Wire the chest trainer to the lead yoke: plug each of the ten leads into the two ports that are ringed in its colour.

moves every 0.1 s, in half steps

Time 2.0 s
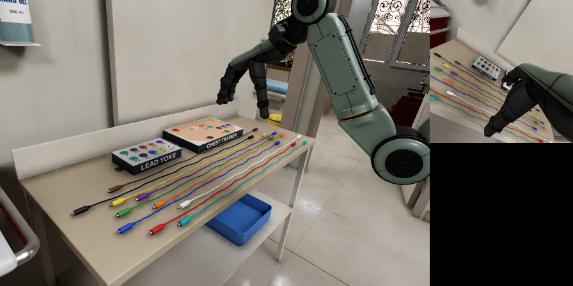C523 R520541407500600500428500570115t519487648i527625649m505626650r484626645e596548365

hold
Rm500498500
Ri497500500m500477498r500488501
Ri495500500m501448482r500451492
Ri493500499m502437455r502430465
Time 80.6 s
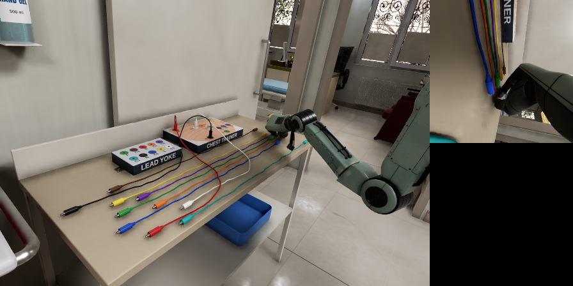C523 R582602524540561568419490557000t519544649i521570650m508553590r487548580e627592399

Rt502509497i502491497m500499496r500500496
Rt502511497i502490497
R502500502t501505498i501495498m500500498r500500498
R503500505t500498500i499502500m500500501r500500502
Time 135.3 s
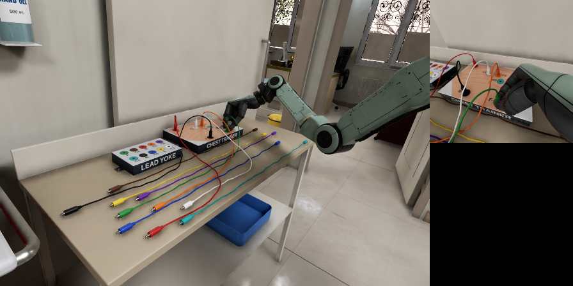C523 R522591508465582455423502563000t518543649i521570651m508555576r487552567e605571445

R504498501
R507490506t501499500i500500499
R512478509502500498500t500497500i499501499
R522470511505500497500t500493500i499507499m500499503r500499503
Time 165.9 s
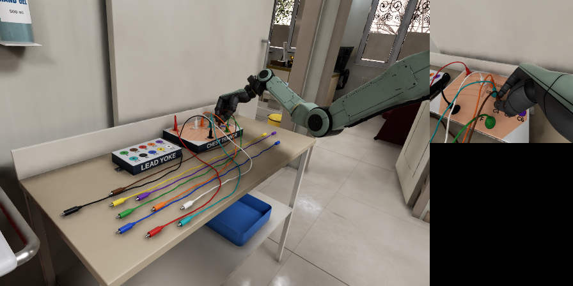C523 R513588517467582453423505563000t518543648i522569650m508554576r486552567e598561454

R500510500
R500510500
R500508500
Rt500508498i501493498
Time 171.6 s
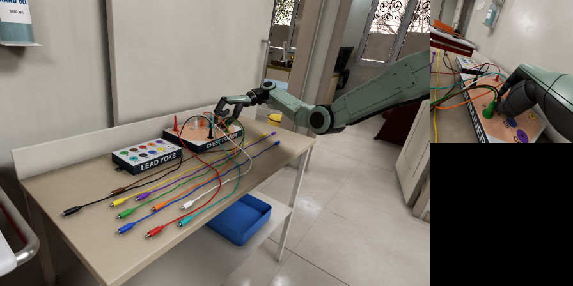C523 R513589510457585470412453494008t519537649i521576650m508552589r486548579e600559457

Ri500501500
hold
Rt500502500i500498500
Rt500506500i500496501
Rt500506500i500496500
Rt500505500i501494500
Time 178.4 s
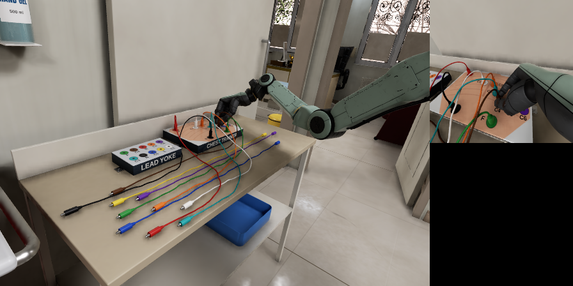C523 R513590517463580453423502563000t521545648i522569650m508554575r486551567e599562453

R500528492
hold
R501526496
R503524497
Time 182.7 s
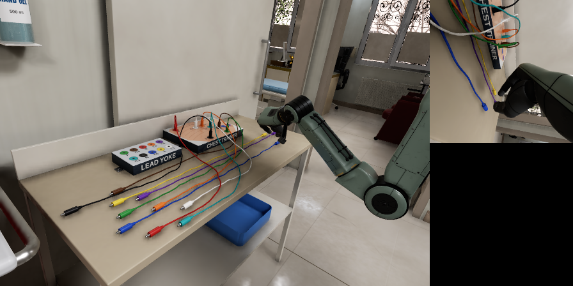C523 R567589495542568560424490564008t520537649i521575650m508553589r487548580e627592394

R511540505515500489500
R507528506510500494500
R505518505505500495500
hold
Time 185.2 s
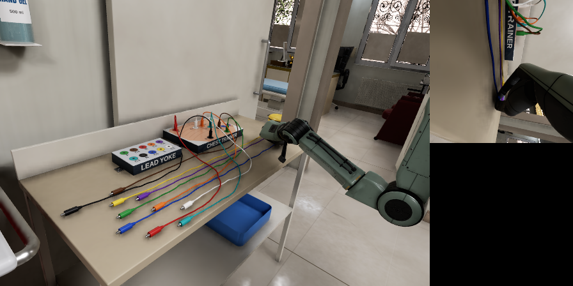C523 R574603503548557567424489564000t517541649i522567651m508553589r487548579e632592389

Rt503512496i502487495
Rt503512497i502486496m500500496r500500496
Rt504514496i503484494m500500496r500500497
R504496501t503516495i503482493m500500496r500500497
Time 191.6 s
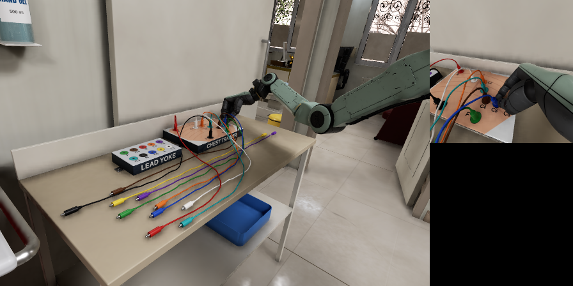C523 R519591525464582455423502564000t514550646i524559649m508554576r487552568e601559457

Rt506499501i499498499m500499505r500498504
Rm500499505r500498505
Rm500500504
Ri500496499r500500502
Rm500500502
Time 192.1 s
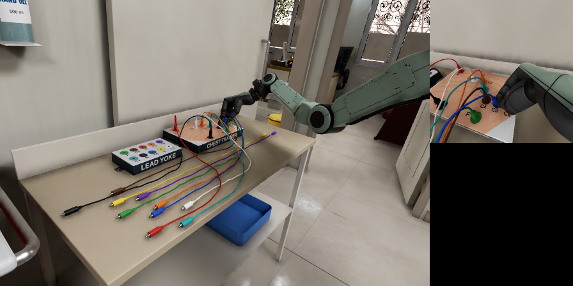C523 R518591525464582455423502564000t514549646i523561649m508553582r487550573e601559457

R499504496i500497499r500500501
R500500498t506495501i500504500m500499503r500499503
Rt506490502i499512501m500500505r500499505
Rt504488502i498515501m500500505r500499505
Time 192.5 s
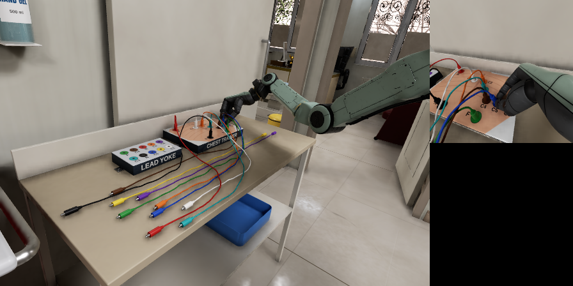C523 R519591524465582454423502564000t519542648i522568650m508552587r487549577e601559457

R498498498t501491501
Rt500496500i499505500
R500496498
R499494496
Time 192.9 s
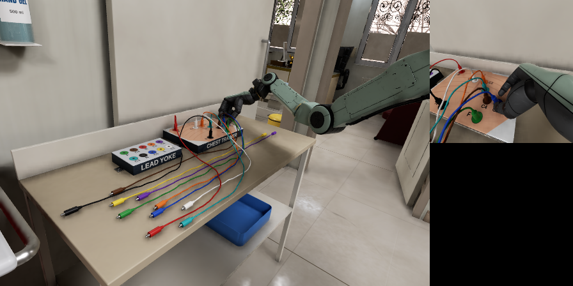C523 R518590524465582454423502564009t519536648i521576650m508553589r487548579e601559457

R500494492502500502500
R500494490
R500494492
hold
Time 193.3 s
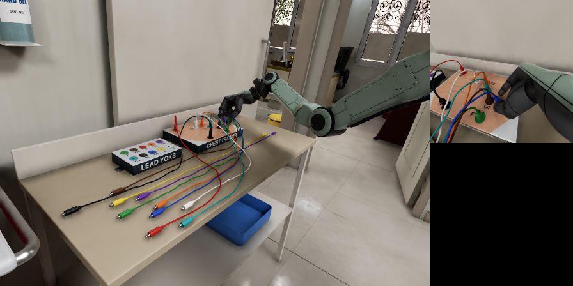C523 R518589522464582455423501564009t519536648i521576650m508553589r487548579e601561456

hold
hold
hold
R499498496515498499500
R498496489527496498500
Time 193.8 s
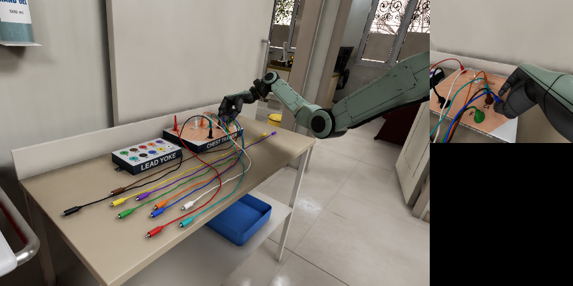C523 R518589522465585461422497563009t519536648i521576650m508553589r487548579e601562454

R497496485530498497500
R499496487528498496500
R500498492519498496500
R498500498509500498500
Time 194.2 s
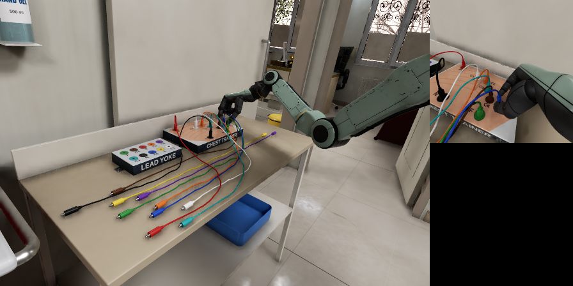C523 R518588520467591476421488560009t519536648i521576650m508553589r487548579e601568448

R498500500504500501500
hold
hold
Rt500502500i500496500
Rt500504500i500495500
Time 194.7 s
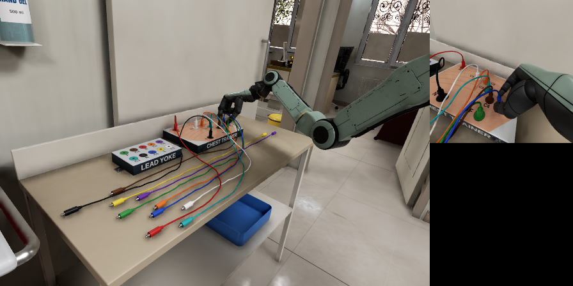C523 R518588520467592477421487560008t519537648i521575650m508553589r487548579e602568447

Ri500495500
Rt500503500i501494500
Rt500503500i501495500
Rt500499500i500498499
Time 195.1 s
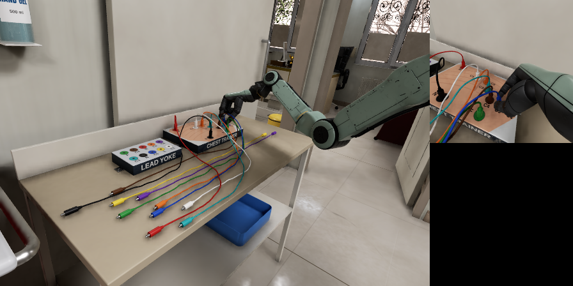C523 R518588520467592477421487560002t519540648i521569651m508553589r487548579e602568447

Rt501504499i501496498r500500499
Rt501508498i501492497m500500496r500500497
Rt502512497i502489497r500500496
Rt501511497m500500496
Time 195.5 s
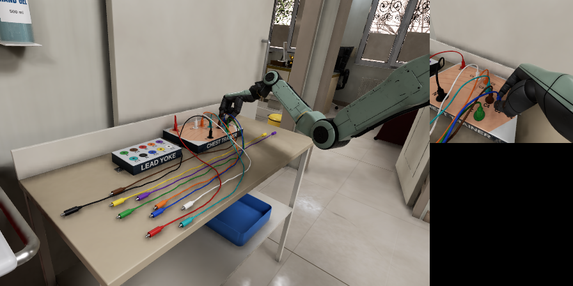C523 R518589520467592477421487560000t520541648i522568650m508553586r487548577e602568447

Rt501511497m500500496r500500497
Rm500500496r500500497
Rm500500496r500500497
Rm500500496r500501497
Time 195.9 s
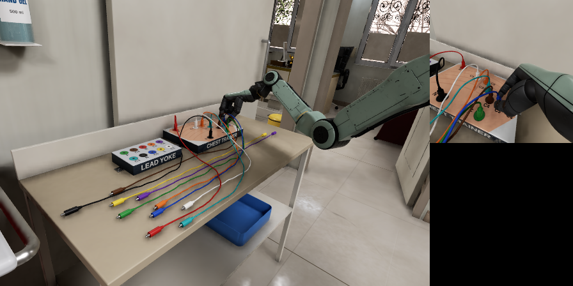C523 R518588520467592477421487560000t519541648i522568650m508553581r487548573e602568447

hold
Rm500500497r500501497
hold
Rm500501498r500501497
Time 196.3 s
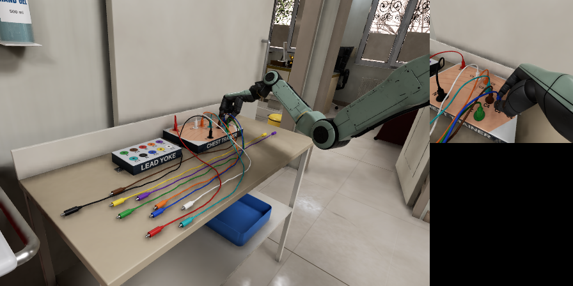C523 R518588520467592477421487560000t519541648i522568650m508553577r487550569e602568447

hold
R500500502494500501500t502517494i502483493r500501499
R500500508483500502500t503524491i504477490
R501500513476500505500i504476490r500501500
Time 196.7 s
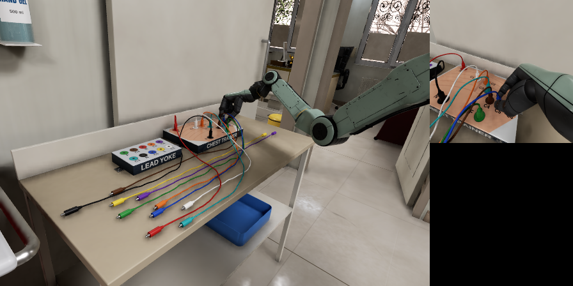C523 R518588521466589469421491561000t520542648i526567650m508554576r487551568e601566449

R501502513472502506500t503524491
R499502512474502506500t504523492i497476489
R498504510478502505500t504517494i494487494
R498506508485502503500t505516494i497488494
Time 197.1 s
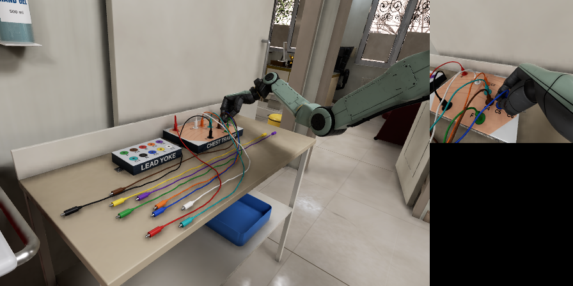C523 R518589523462580454422500563000t515551645i528556647m508554576r487551568e601561456

R499508504t507516494i500485492m500500499
R500506500t504491503i493508503m500499513r500497512
Ri494506504
Rt505492503i496504502
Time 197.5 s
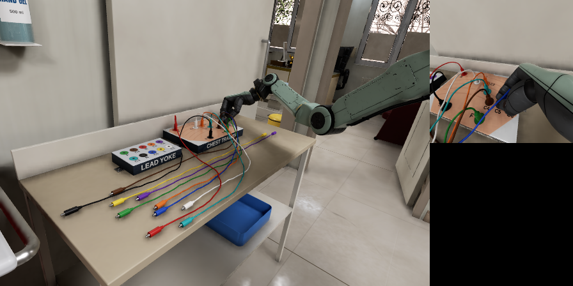C523 R518589523462580453423500563000t518544648i523563650m508552587r487548578e601560457

Ri499498500
Ri500496499
Rt500502500i500498500
R500504500t501512497i502490496m500500499r500500498
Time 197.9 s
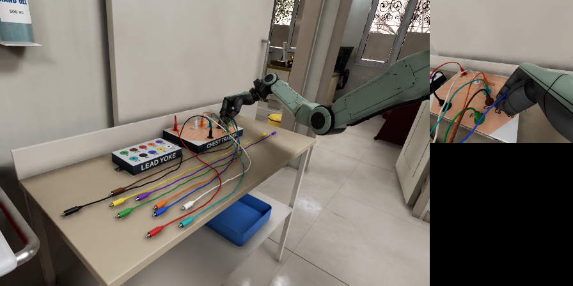C523 R518590523462580453423500563000t519544648i522562650m508552588r487548579e601560457

R500508500t502518494i503483493m500500496r500500496
R502508500t502516494
R500508498t502519493i503481492m500500496r500500496
Rt503522491i504478490m500500496r500500497
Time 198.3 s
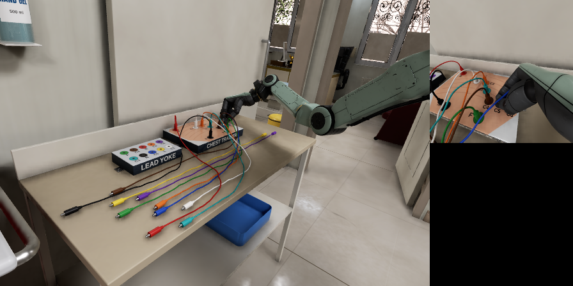C523 R518591523462580453423500563000t519547648i524559649m508553583r487549574e601560457

Rt504526489i505474487m500500496r500500497
Rt504530487i504471484m500500496r500501497
Rt505533484i506467481m500500496r500501497
Rt506534484r500501497
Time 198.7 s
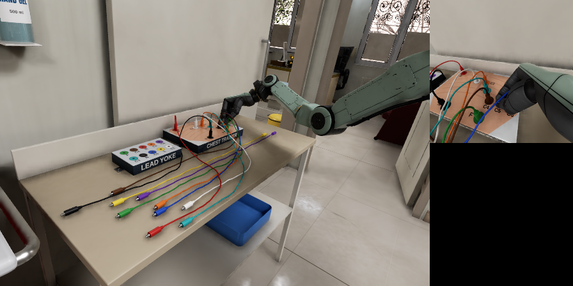C523 R518591523462580453423500563000t518548647i523558649m508553578r487550571e601560457

Rm500501497r500501497
R500502500
Rt506530486i506471484m500500499
R500500502t503512494i501490494m500499505r500499504
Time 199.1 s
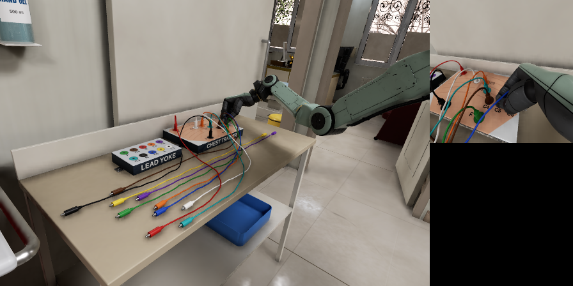C523 R518591523462580453423500563000t518548647i523559649m508554576r487550568e601560457

R498498502t502488500i497519501m500500507r500497508
R498498502t501478502i496529502m500498510r500497508
Ri497529501m499499510r500500507
Ri498516499m499499506
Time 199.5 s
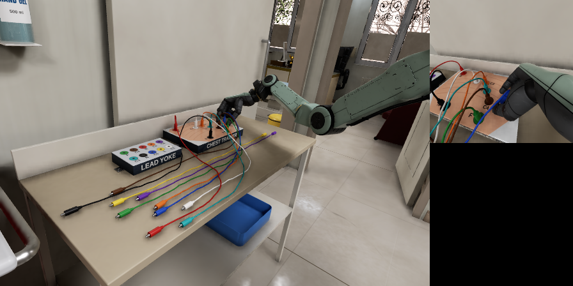C523 R517591523462580453423500563023t519528649i520587650m508552589r487548578e601560457

R500498500t500496500i499503499
Ri500498500r500500501
hold
hold
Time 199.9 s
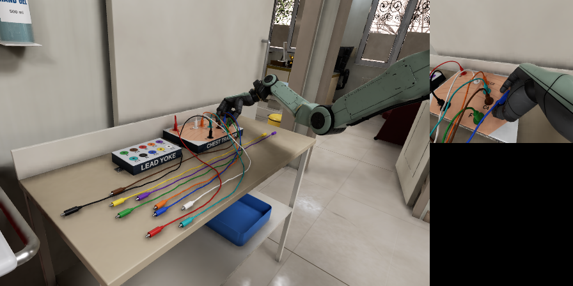C523 R518591523462580453423500563025t519526649i520588650m508552589r487548580e601560457

hold
hold
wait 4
R500498502499498496500t500504500i500498500
R499498504500496492500t500505500i500496500
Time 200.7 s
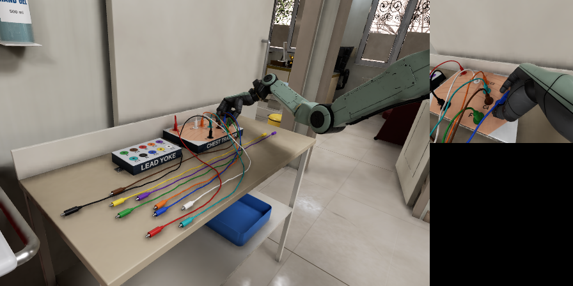C523 R518591523463580453422501563024t519526649i520587650m508552589r487548580e601559457

R499498506501494488500i500496500
R500498508500494484500i500496500
R500496508500492482500t500503499m500501500
R500496508500492482500t501507499i501494499m500501497r500500498
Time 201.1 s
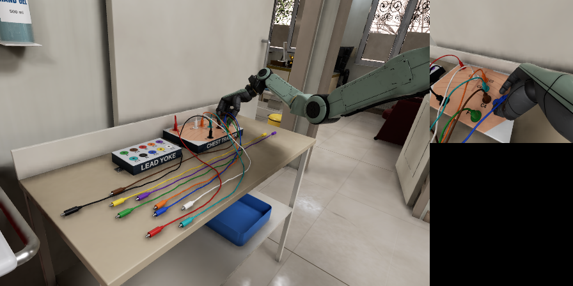C523 R518590525477584451419512558016t519532648i520583650m508552589r487548580e597552462

R498498508500492484500t500499500i499500500m500501500r500500501
R499498506500492484500i499500500m500500501r500500501
R499498504501494488500r500500501
R499498504501498494500i500499500
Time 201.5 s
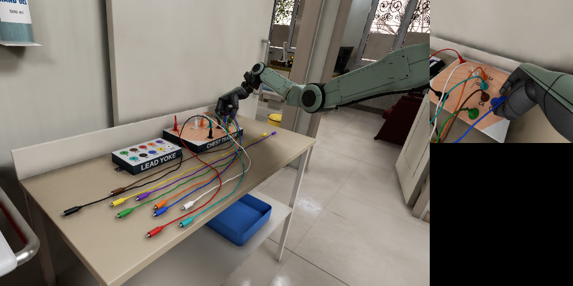C523 R518590526488585449418520554018t519531649i520582650m508552589r487548580e592544466

hold
hold
hold
R502500500496504501500t500504500i500497500
R503502503489508504500t500505500i500496500
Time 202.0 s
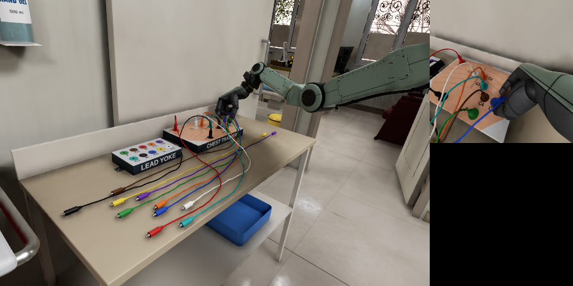C523 R518590526487585449419521555017t519531649i520581650m508552589r487548580e592543466

R503502503482514508500i500495500
R505502503477520509500i500497499r500500499
R505504503473522510500t501506499i501494499m500500498r500500497
R505502503473522512500t500499500i500501500m500500501r499500500
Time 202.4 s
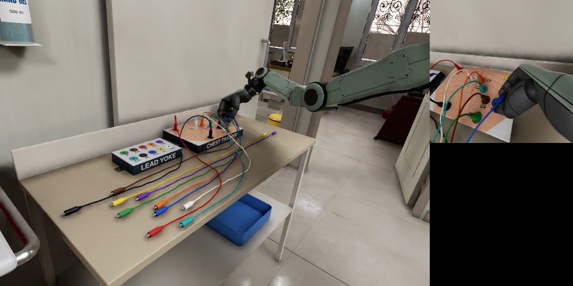C523 R519590527474574438425526561009t520536648i521576649m508552589r487548579e595543468

R505502503478520514500t500503499i500497500m500500499r500501500
R506504501483516511500t500498501i500502501m500500501r500500502
R504502501491510504500t500502500i500498500r501500500
Rt500498500i500501500r500500501
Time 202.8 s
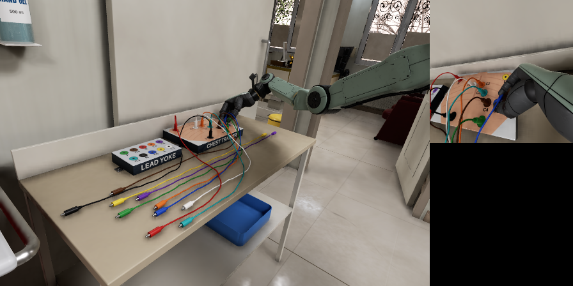C523 R519590527461563433431529567008t520537649i521576650m508552589r487549579e599546468

Rt500499500
hold
hold
hold
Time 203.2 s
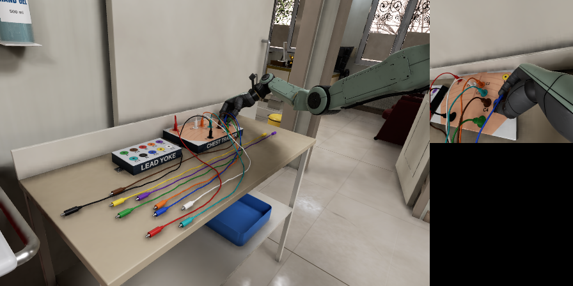C523 R519590527461563433431529567009t519536649i521576650m508552589r486549580e599546468

hold
R502500502
R503500503
hold
hold
